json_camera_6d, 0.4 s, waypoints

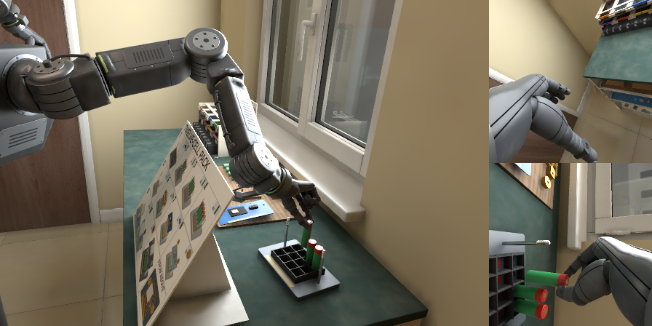R 142 126 741, 50 86 8, 48 -35 80, 8, tips 12 23 105, 13 49 106, 5 37 57, -8 35 50, -18 34 46. L -683 -333 1117, -6 93 37, -28 34 -90, 81, tips 13 10 103, 18 -89 104, 3 -90 105, -11 -90 102, -24 -88 86. Base. Camera 500, 6 -92 -38
{"right": {"position": [0.142, 0.126, 0.741], "rotation": [-0.716, 0.368, 0.593, 0.482, -0.354, 0.802], "gripper": 0.008, "thumb": [0.012, 0.023, 0.105], "index": [0.013, 0.049, 0.106], "middle": [0.005, 0.037, 0.057], "ring": [-0.008, 0.035, 0.050], "little": [-0.018, 0.034, 0.046]}, "left": {"position": [-0.683, -0.333, 1.117], "rotation": [0.958, 0.158, -0.237, -0.279, 0.345, -0.896], "gripper": 0.081, "thumb": [0.013, 0.010, 0.103], "index": [0.018, -0.089, 0.104], "middle": [0.003, -0.090, 0.105], "ring": [-0.011, -0.090, 0.102], "little": [-0.024, -0.088, 0.086]}, "base": [0.000, 0.000, 0.000]}

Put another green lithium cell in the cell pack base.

{"right": {"position": [0.140, 0.159, 0.752], "rotation": [-0.715, 0.371, 0.593, 0.481, -0.353, 0.802], "gripper": 0.000, "thumb": [0.013, 0.029, 0.103], "index": [0.014, 0.044, 0.105], "middle": [0.005, 0.037, 0.057], "ring": [-0.008, 0.035, 0.050], "little": [-0.017, 0.034, 0.046]}, "left": {"position": [-0.683, -0.333, 1.117], "rotation": [0.959, 0.157, -0.238, -0.279, 0.346, -0.896], "gripper": 0.081, "thumb": [0.013, 0.010, 0.103], "index": [0.018, -0.089, 0.104], "middle": [0.003, -0.090, 0.105], "ring": [-0.011, -0.090, 0.102], "little": [-0.024, -0.088, 0.086]}, "base": [0.000, 0.000, 0.001]}
